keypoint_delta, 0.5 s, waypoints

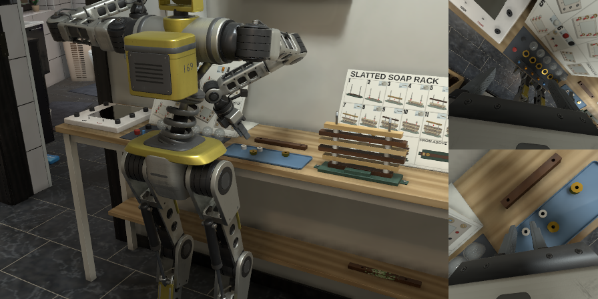R 47 611 1722, 49 83 28, 50 0 -87, 28. L -318 356 1921, 0 100 0, 100 0 -2, 110. Base. Camera 670, -1 36 93, 100 4 0

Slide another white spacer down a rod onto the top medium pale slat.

R501534499498501500498501500 L500500500 B500500500
